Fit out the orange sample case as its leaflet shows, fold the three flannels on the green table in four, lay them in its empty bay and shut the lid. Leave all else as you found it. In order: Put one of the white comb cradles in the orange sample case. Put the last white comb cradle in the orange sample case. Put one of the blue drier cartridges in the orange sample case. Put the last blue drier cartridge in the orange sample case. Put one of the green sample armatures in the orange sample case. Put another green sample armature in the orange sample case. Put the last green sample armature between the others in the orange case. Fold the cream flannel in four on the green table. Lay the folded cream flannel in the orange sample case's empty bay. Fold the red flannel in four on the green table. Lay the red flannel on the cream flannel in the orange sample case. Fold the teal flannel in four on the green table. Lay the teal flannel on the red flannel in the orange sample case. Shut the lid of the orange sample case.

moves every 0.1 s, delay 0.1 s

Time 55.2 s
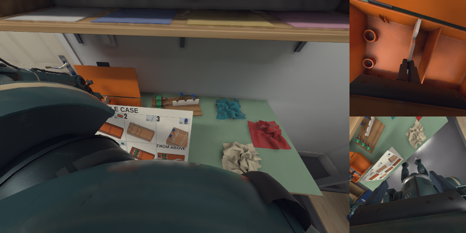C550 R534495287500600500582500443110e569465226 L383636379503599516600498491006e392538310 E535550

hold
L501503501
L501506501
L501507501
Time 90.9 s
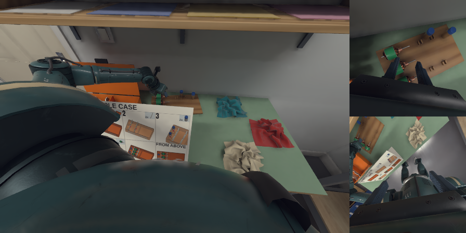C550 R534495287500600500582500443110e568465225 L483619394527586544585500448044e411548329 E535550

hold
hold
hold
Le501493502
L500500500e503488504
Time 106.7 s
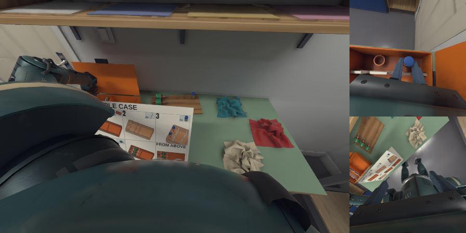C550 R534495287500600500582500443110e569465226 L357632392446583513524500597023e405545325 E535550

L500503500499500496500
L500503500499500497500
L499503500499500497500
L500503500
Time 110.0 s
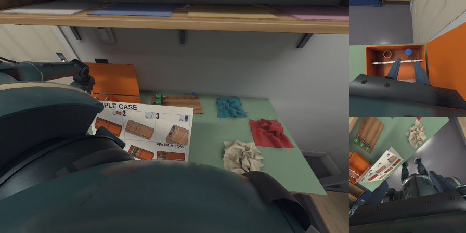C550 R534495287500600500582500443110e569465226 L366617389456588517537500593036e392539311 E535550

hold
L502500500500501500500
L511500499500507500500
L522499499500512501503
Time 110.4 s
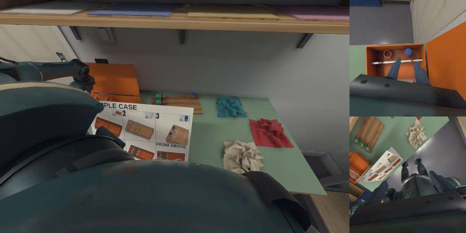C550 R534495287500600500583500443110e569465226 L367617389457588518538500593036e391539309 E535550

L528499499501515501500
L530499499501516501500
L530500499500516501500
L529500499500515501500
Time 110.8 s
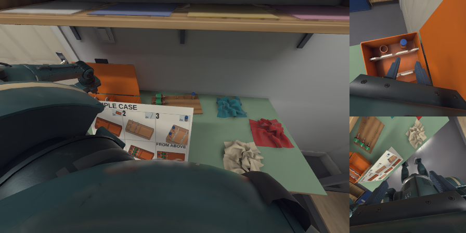C550 R534495287500600500582500443110e569465226 L377616388460588527555500584039e389538306 E535550

L529500499500515500500
L529499499500516500500
L530499499500516500500
L530500499501516501500
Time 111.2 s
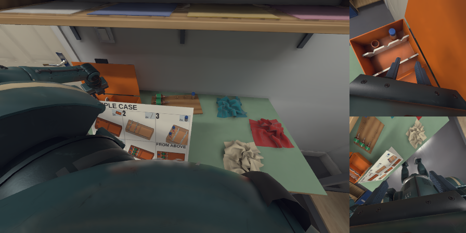C550 R534495287500600500582500443110e569465226 L389616388466587535572500569039e388538303 E535550

L529500499501515501500
L530500498500515500500
L533500500500515500500
L535501502500515500500
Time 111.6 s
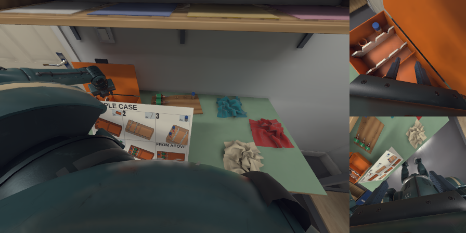C550 R534495287500600500582500443110e569465226 L402616387474587543586500552039e387537302 E535550

L537501504500515500500
L537501504501515500500
L537501503501515500500
L536501502500515500500
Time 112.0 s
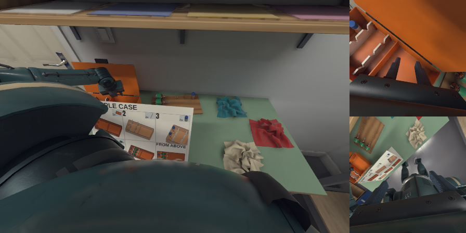C550 R534495287500600500582500443110e569465225 L417616388484586548595500532039e388537304 E535550

L536501503500515500500
L537502503501515500500
L537502502501514500500
L537501502500514500503
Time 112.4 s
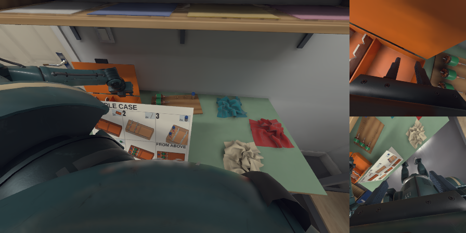C550 R534495287500600500582500443110e569465226 L434617389496585552600500508039e392538310 E535550

L537501502500515500500
L537501502501515500500
L537501502501515500500
L537501502500514500500
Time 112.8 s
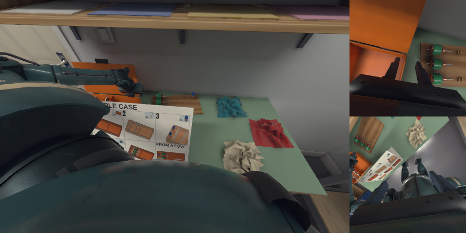C550 R534495287500600500582500443110e569465226 L449617389506585552599500487042e396539316 E535550

L537502504500511500500
L537503505500508500500
L538503506500506500500e521501523
L538503507500505499500
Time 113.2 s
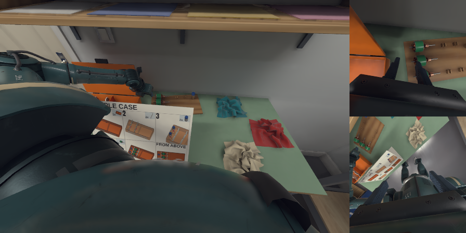C550 R534495287500600500582500443110e569465226 L463618391514585551596501473042e401541321 E535550

L538502507500505499500
L537504505500506500500
L538503506500506500500
L538502506500506500500
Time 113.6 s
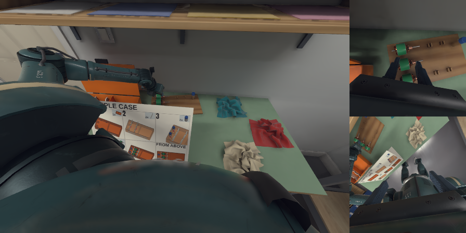C550 R534495287500600500582500443110e569465225 L480619394518585549594500465042e414542332 E535550

L537503506500505500500
L537503505500505500500
L538503505500506500500
L538503506500506500500
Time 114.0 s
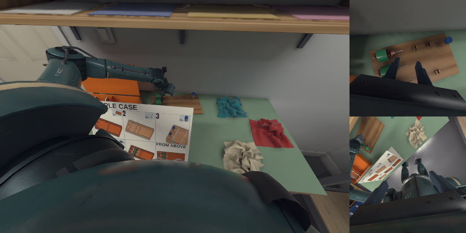C550 R534495287500600500582500443110e569465225 L494620396521585548591500459042e422543337 E535550

L535505506500504499500e531503512
L532506505500502499500
L531506505500502500500
L531507504500502500500
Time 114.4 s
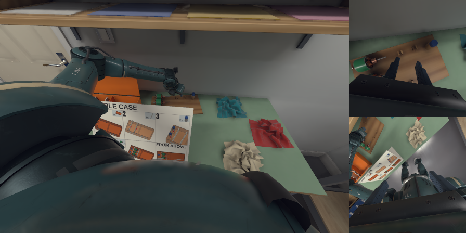C550 R534496287500600500583500443110e569465225 L510623399525585546588500453042e437546342 E535550

L531507505500502500500
L530507504500502500500
L531507504500502500500
L529506504
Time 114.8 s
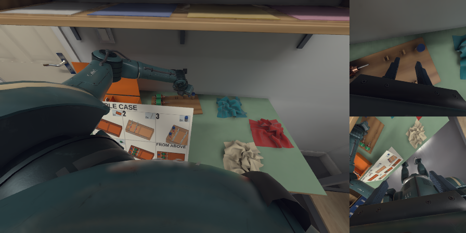C550 R534496287500600500582500443110e569465225 L523626401526585546587500450042e450549344 E535550

L519504503
hold
hold
hold
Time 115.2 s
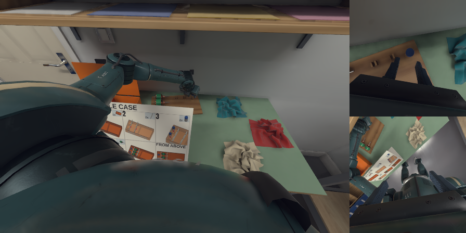C550 R534496287500600500582500443110e569465225 L529627402526585546586500450042e454550344 E535550

hold
hold
L503504504500501500497
L506508508500501500495
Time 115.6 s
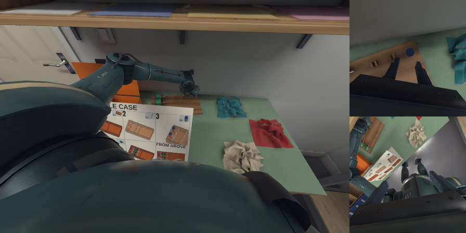C550 R534496287500600500583500443110e569465226 L530628403527585546586500449042e455551344 E535550

L508511510
L507510509
L505508507
L503505506
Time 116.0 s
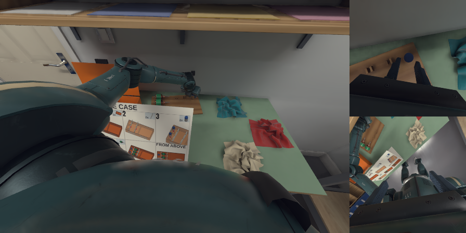C550 R534496287500600500582500443110e569465225 L532631406527585545586500449037e460553343 E535550

L502505505
L502505503
L502503502
hold
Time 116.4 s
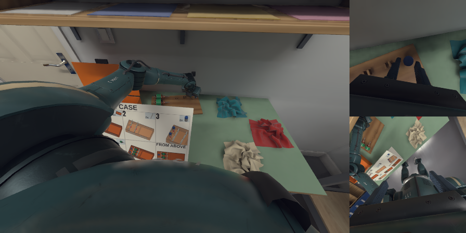C550 R534496287500600500582500443110e569465225 L533633408527585546586500449037e463556343 E535550

hold
hold
L500500500500500500493
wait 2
L500500500500500500493
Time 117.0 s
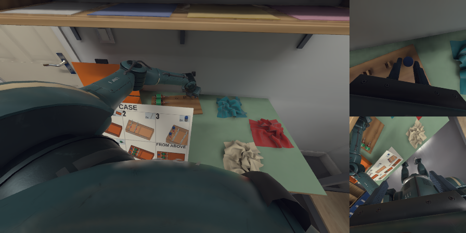C550 R534496287500600500582500443110e569465225 L533633408527585546586500449030e464556343 E535550

hold
L500500500500500500493
hold
L500500500500500500493
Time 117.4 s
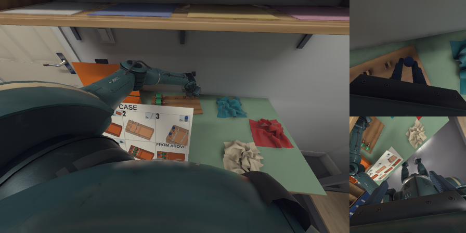C550 R534496287500600500582500443110e569465225 L533633408527585546586500449023e464556343 E535550

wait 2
L500494500e499493502
L500488500
L500484500
L499485500
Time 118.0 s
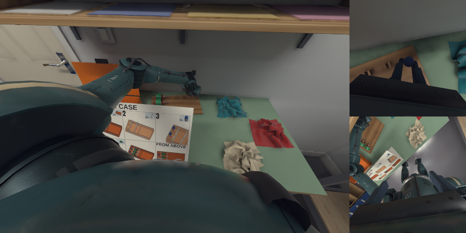C550 R534495287500600500582500443110e569465225 L533631408527585546586500449023e463553343 E535550

L499491500
hold
L501500500
hold
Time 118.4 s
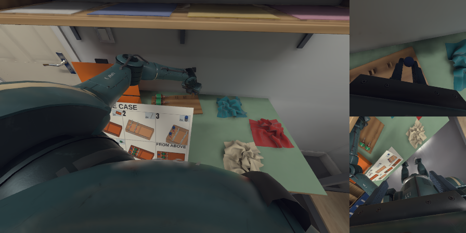C550 R534495287500600500583500443110e569465226 L533627408527585546586500449023e461551344 E535550

hold
hold
L485496495500497500500
L471492490500495499500
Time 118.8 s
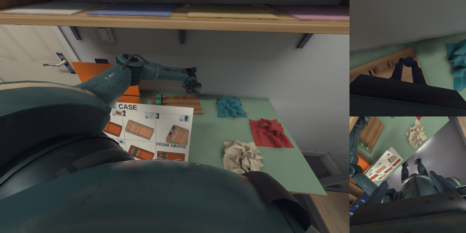C550 R534495287500600500582500443110e569465225 L533627408527585546586500449023e462551344 E535550

L462490488501494499500
L462491487500494500500
L463491488500494500500
L464491488500494500500e466489495
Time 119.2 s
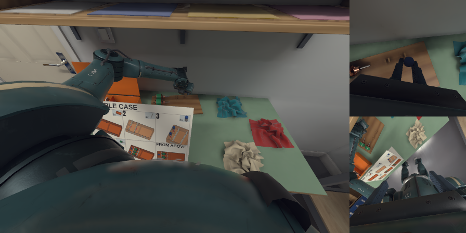C550 R534495287500600500582500443110e569465226 L516623402523585548591500458023e442547343 E535550

L463492488500493500500
L463492488500493500500
L463494491500494500500
L464495494500494500500
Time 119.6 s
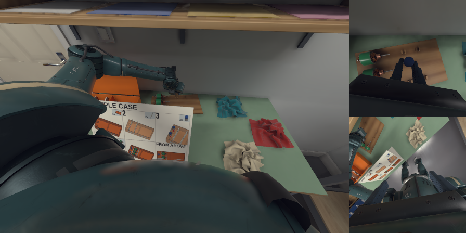C550 R534495287500600500582500443110e568465226 L503619397519584550594499465023e432543341 E535550

L464497495500494501500
L464497495500494501500
L464497495500494500500
L463497496500494500500
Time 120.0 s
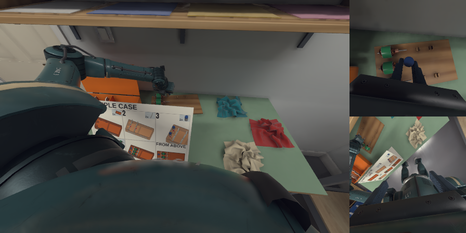C550 R534495287500600500582500443110e568465226 L488618395514585551596500474023e420542336 E535550

L464497495500494500500
L464496495500494500500
L464496495500495500500
L464497495500495500500
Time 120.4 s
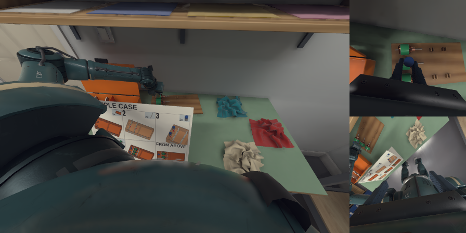C550 R534495287500600500582500443110e568465226 L473616393510584553598500482023e409541329 E535550

L464497495499494500500
L464497495499494500500
L463497494500494501500
L463497494500493501500
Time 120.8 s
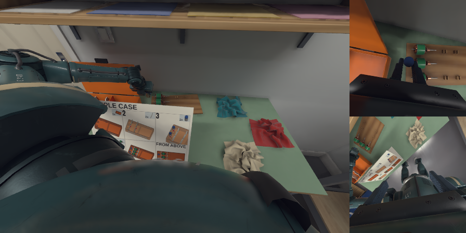C550 R534495287500600500582500443110e568465226 L456615390505585553600500491023e398539319 E535550

L461498496500490500500
L458499497500486500500
L457500497500484500500
L457500496500484500500
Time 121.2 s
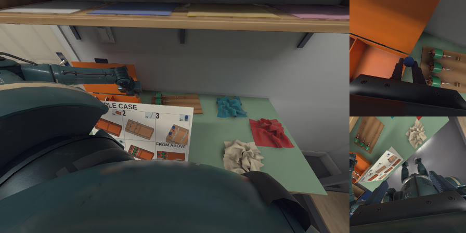C550 R534495287500600500582500443110e569465226 L440614389496585553600500509023e393538311 E535550

L456500496500484500500
L456500496500484500500
Re500499500 L457500496500483500500e492501486
L458500495500484501500
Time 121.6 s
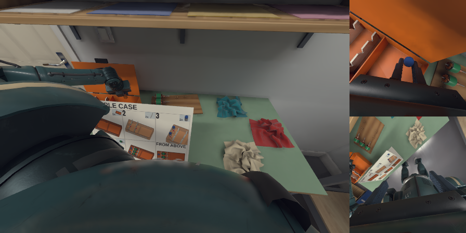C550 R534495287500600500582500443110e568465226 L424614387485585550596499529023e390537307 E535550

L459500495501484501500
L457500495500484500500
L457499496500484500500
L459500495500484500500
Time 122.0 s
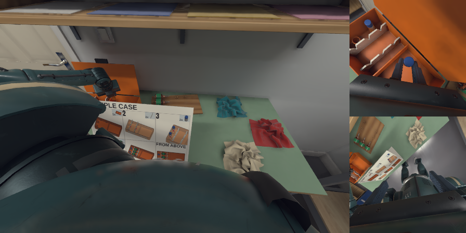C550 R534495287500600500582500443110e569465226 L404615385473585545585500553023e386537300 E535550

L462501492500484500500
L466502490500484500500
L469502489500484500500
L469503488500484500500
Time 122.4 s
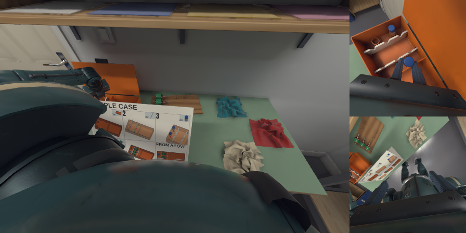C550 R534495287500600500582500443110e569465226 L391615382464585538573500569023e386537298 E535550

L469503488500483499500e497502494
L470502488500484499500e497503495
L470502489500484499500e499501498
L469502489500484500500e499500499
